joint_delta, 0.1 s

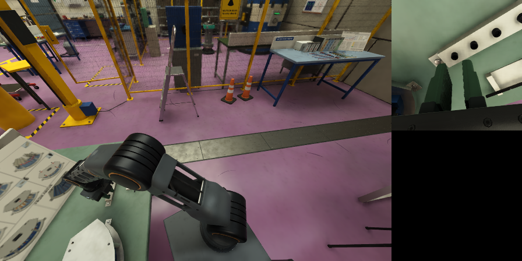R joints -50 40 89 0 51 0, 390 392 55, 0 0 -100, 77 -63 0, 18. Torso joints 494. Base. Camera 13 130 674, 63 -32 -71, -45 -89 0

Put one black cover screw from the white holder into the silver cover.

R500507503502485499500 B500500500
